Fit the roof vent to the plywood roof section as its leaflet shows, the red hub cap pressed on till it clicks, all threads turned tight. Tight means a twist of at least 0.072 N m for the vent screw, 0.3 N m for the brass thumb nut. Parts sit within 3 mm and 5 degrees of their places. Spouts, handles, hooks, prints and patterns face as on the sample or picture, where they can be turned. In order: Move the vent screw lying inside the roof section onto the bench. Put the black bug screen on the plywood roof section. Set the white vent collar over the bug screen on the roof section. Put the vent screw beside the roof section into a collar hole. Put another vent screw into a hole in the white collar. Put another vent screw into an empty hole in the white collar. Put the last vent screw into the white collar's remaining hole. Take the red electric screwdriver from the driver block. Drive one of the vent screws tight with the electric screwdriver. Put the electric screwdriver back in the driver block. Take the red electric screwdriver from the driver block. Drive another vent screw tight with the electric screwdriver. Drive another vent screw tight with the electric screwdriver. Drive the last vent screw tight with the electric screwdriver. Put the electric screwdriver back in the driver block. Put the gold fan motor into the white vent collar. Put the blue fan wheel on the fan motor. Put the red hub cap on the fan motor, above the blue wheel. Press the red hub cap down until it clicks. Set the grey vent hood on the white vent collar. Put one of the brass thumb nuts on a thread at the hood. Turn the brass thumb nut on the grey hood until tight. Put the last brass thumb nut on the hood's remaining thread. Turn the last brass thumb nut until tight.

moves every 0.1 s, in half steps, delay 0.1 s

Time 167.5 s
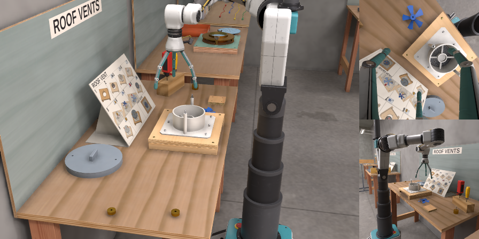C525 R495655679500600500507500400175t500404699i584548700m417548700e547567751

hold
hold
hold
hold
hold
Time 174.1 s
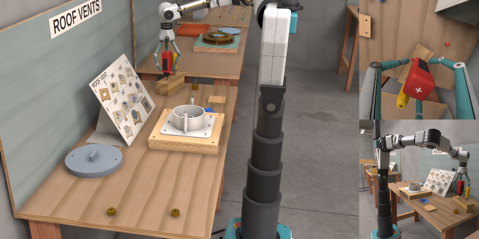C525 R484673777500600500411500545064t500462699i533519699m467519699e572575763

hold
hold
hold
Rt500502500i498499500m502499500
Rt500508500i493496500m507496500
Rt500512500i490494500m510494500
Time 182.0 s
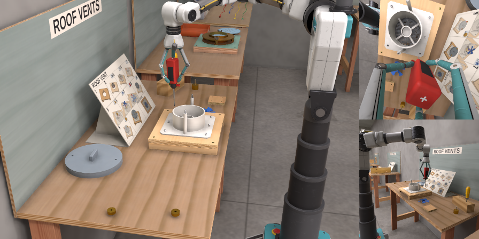C525 R494654680500600501411500545037t500479696i524514699m476514698e570565728

R502512496
hold
hold
hold
R505504494502500503500
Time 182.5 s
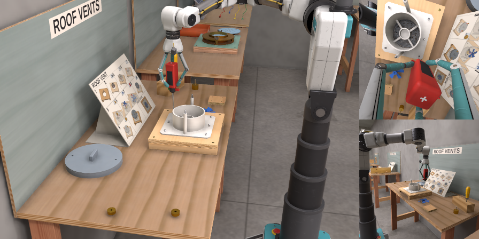C525 R493657679500600500411500545037t500479696i523514699m476514698e569567728

R510512493505502506500
R510514493505502506500
R506510495
R504504495
R502504496
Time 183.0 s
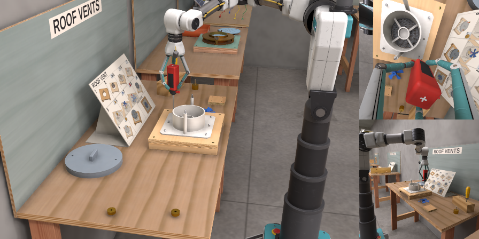C525 R494660678497600502411496545037t500479696i523514699m476514698e570568728

R502502496t500530490i432472456m567472456
R502504496
R500504497
R500506497t500529490i433473457m566472458
R502508499
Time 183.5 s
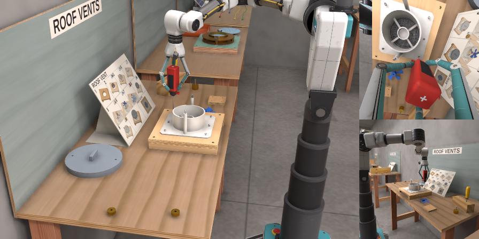C525 R494661678497600502411496545037t500480697i524514698m476514698e570568728

hold
R503510498
hold
hold
R503510498500500500500
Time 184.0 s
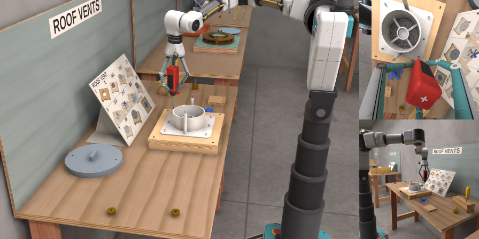C525 R494661678497600502411496545037t500480697i523514698m476514698e569569728

hold
hold
hold
hold
hold
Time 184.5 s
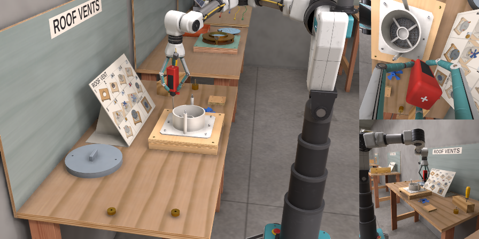C525 R494661678496600502411496545037t500480697i523514698m476514698e569569728

hold
hold
hold
hold
hold
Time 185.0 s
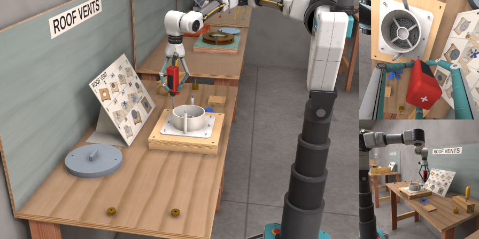C525 R494661678496600502411496545037t500480697i523514698m476514698e569569728

hold
hold
hold
hold
hold
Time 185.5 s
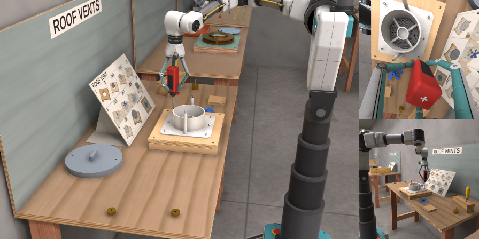C525 R494662678496600502411496545037t500480697i523514698m476514698e569569728

hold
hold
hold
hold
hold
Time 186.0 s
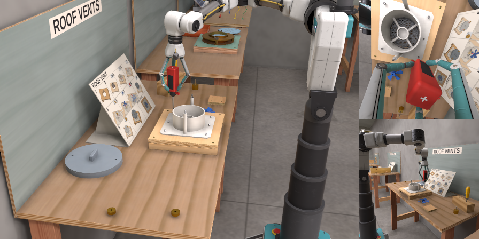C525 R494662678496600502411496545037t500480697i523514698m476514698e569569728

hold
hold
hold
hold
R503504498
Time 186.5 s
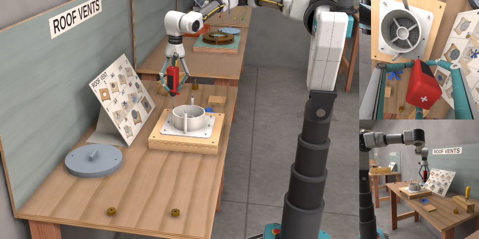C525 R494662678496600502411496545037t500480697i523514698m476514698e569569728

hold
hold
hold
hold
hold
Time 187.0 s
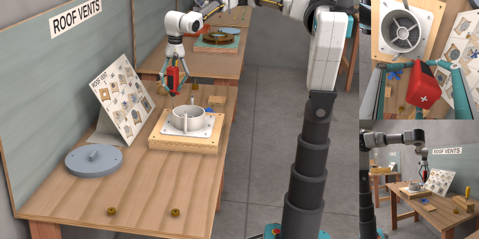C525 R494662678497600502411496545037t500480697i523514698m476514698e569569728

hold
hold
hold
hold
hold
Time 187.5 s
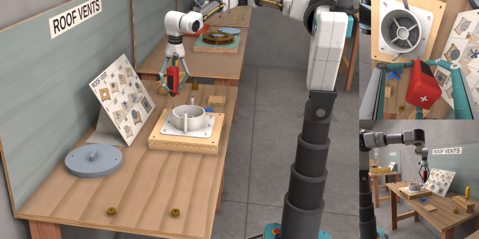C525 R494662678497600502411496545037t500480697i523514698m476514698e569569728

hold
hold
hold
hold
hold
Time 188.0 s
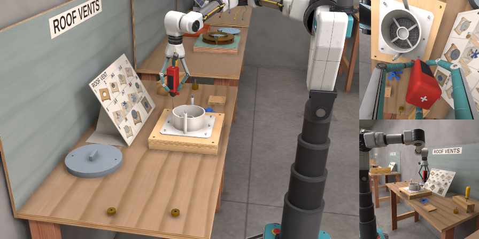C525 R494662678497600502411496545037t500480697i523514698m476514698e569569728

R503504498500502500500m566473458
hold
hold
Ri433473458m566473459
hold
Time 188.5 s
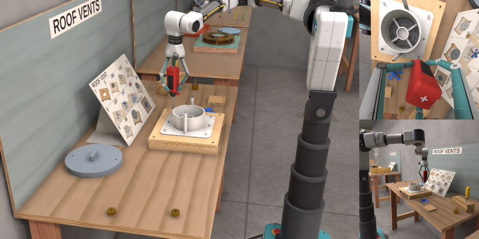C525 R494662678497600502411496546037t500480697i523514698m476514698e569569728

hold
hold
hold
hold
hold
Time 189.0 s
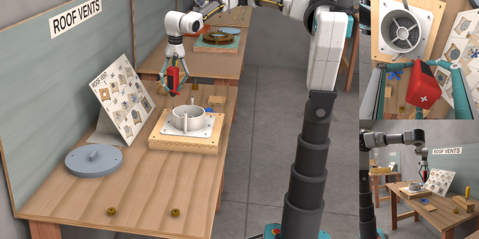C525 R494662678497600502411496546037t500480697i523514698m476514698e569569728

hold
R502504499
hold
hold
R503504498
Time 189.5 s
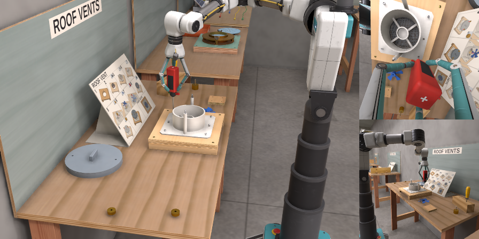C525 R494662678497600502411496546037t500480697i523514698m476514698e569569728

hold
R503504498500502500500
hold
hold
R503504498
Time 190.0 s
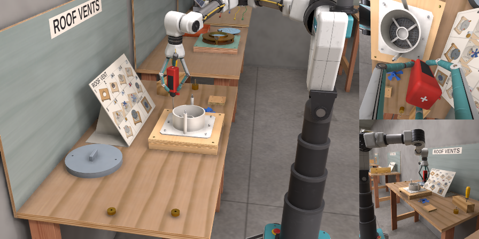C525 R494662678497600502412496547037t500480697i524514698m476514698e569569728

hold
hold
hold
Ri433474458m567472457
R500496497m566472458
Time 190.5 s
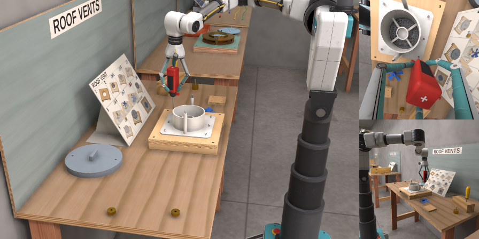C525 R494662678497600502412496547037t500480697i524514698m476515698e569569728

hold
Ri434474459m566473458
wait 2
R503500498
R503504498
hold
R503504498
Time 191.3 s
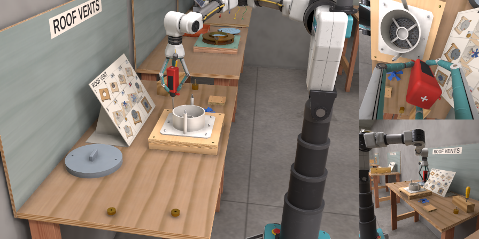C525 R494662678497600502412496547037t500480697i524514698m476515698e569569728

hold
hold
hold
hold
R500496497t500528490i431478459m565467455
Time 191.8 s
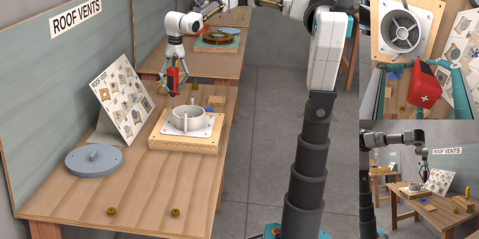C525 R494662678497600502412496547038t500480697i526511698m480518697e569569728

Ri425484459m557460459
Rt501519494i429509468m536448464
Rt501521493i441524484m528443464
Rt501524491i443526487m527441463
Rt502519493i450532493m515444475
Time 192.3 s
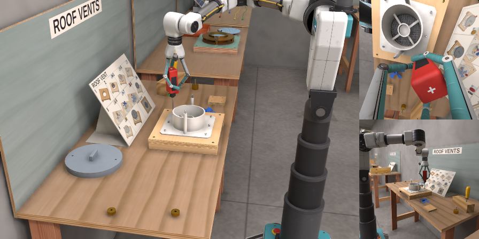C525 R495663680500600506412497546037t500486695i519473683m508526690e568569727

R501494494500500500500t502513496i456537498m505447483
Rt502511497i459540499m500449487
R502496496t502513496m501449487
Rt502514495i457538496m502449486
Rt502515494m502449486
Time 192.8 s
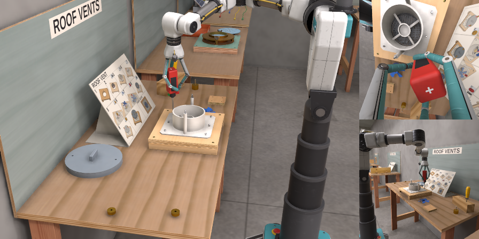C525 R495662680501600507411498546036t500485696i522476688m504524692e567569726

Rt502515494
R502496499500500500500t502516494m501449487
Rt502516494
Rt502516494
Rt502517493m501449487
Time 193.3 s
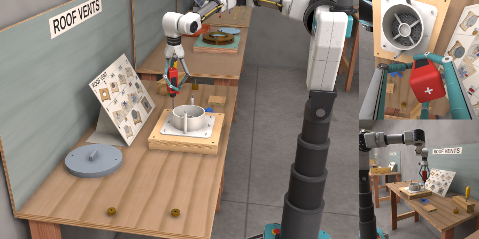C525 R495662680501600507411498546035t500485695i522476688m503524692e567569726

R500498497495496504500t502511496i472516498m504468493
R500498493490484510500t500503499i495503500m501493499
R496498488490470510500t500499500i501500500m500501500
R497498490493458508500t500499500i501500500m501502499
R497496490496454505500t500498500i500501500
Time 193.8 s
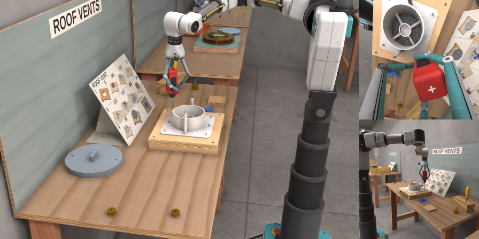C525 R494662679497600504407496536038t500483696i525476689m500525693e570570728

R500496493500454503500t500498500i500502500m500501499
R501496494500460503500t500492501i504513504m489501502
R502496496500472503500t500487503i506525508m483503504
R502498499t500486504i504536510m479494506
R503500500500494500500t500495502i504528507m486491504
